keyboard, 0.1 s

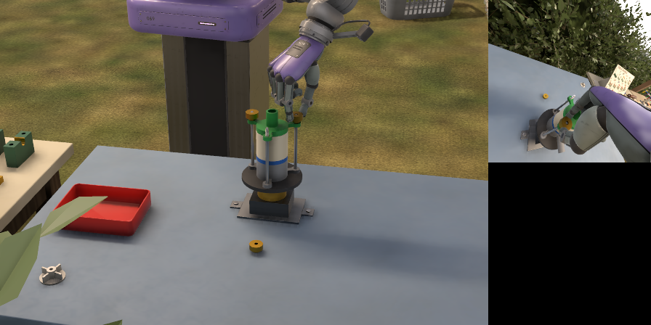R 86 559 1243, 0 100 0, -76 0 -64, 3, tips 15 32 121, 16 65 122, 7 34 82, -8 30 74, -17 31 66. Base. Camera 1561, -1 47 88, 100 2 0

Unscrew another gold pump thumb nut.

> q12 x3 middle 0 0 -2 ring 0 0 -2 little 0 -1 -2
